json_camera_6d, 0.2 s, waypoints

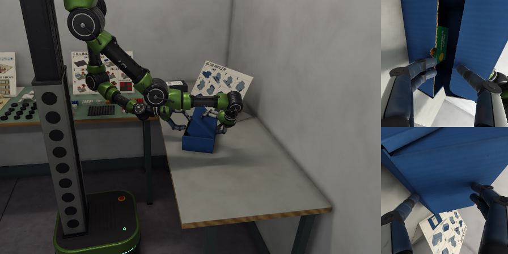R 102 -14 1542, -60 20 78, -61 -74 -28, 97, tips 0 -58 146, 12 57 147, -12 57 147. L -26 -18 1576, 85 51 13, 51 -73 -45, 36, tips 0 32 146, 12 -21 144, -12 -21 144. Base. Camera 1613, 4 -89 -46
{"right": {"position": [0.102, -0.014, 1.542], "rotation": [-0.521, 0.642, -0.563, -0.608, -0.742, -0.283], "gripper": 0.097, "thumb": [0.000, -0.058, 0.146], "index": [0.012, 0.057, 0.147], "middle": [-0.012, 0.057, 0.147]}, "left": {"position": [-0.026, -0.018, 1.576], "rotation": [0.133, -0.449, 0.884, 0.508, -0.735, -0.450], "gripper": 0.036, "thumb": [0.000, 0.032, 0.146], "index": [0.012, -0.021, 0.144], "middle": [-0.012, -0.021, 0.144]}, "base": [0.000, 0.000, 0.000]}

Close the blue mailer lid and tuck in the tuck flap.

{"right": {"position": [0.101, -0.013, 1.543], "rotation": [-0.512, 0.639, -0.574, -0.607, -0.742, -0.284], "gripper": 0.095, "thumb": [0.000, -0.055, 0.146], "index": [0.012, 0.056, 0.147], "middle": [-0.012, 0.056, 0.147]}, "left": {"position": [-0.023, -0.008, 1.581], "rotation": [0.134, -0.453, 0.882, 0.484, -0.746, -0.457], "gripper": 0.049, "thumb": [0.000, 0.033, 0.146], "index": [0.012, -0.033, 0.148], "middle": [-0.012, -0.033, 0.148]}, "base": [0.000, 0.000, 0.000]}
